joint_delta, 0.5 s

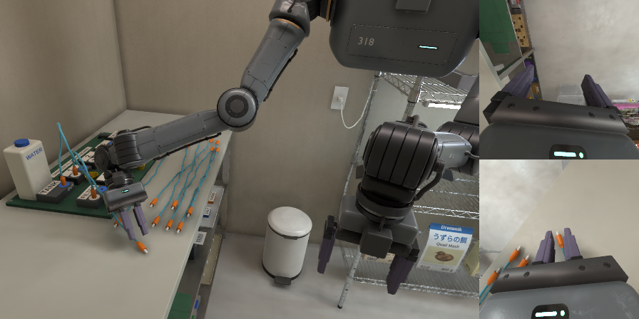R joints 35 11 77 52 31 -100 27, 440 -518 54, 40 58 -71, 82 -57 -1, 22. L joints 32 -14 -32 74 20 -110 15, 534 -31 226, 0 0 -100, 0 100 0, 94. Torso joints 616. Base. Camera 905 -124 590, -84 -25 -48, -32 95 6

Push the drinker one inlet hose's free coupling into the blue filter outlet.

R507545546379452570489500 B500500500
